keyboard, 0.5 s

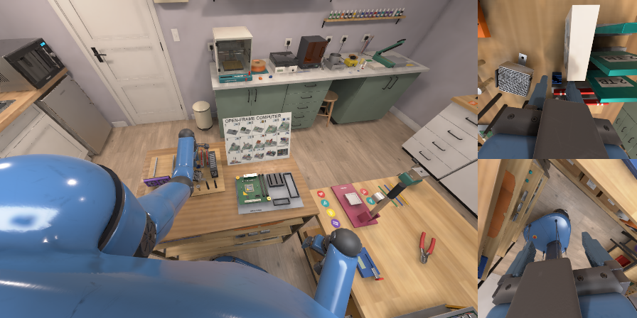R 317 748 96, 0 100 0, 82 0 -58, 94. L -267 790 591, 0 100 0, 5 0 100, 39. Base. Head 20 52. Camera 1703, 0 79 61, 100 0 0

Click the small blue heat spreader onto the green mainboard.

L> f9 s1 q4
